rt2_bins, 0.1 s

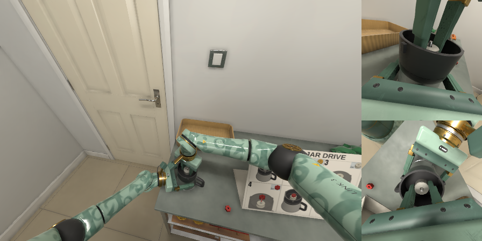R 431 -10 107, 0 -1 -100, 55 84 0, 33. L 434 -17 50, 28 -94 -20, -96 -29 1, 94. Base. Head 3 40. Camera 124 5 670, 76 4 -64, 5 -100 0

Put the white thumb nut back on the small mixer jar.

0 128 128 128 128 126 86 255 128 128 128 128 128 128 60 128 128 128 128 128
